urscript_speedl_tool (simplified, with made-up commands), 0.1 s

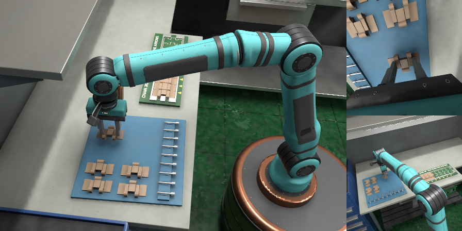R -158 834 700, 1 100 -1, -100 1 6, 40. Camera 896, 4 73 68, 100 -5 0

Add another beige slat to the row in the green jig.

speedl(in_tool([-0.225, -0.081, 0.003, 0.10, 0.02, 0.03]), a=5)
rq_move(185)
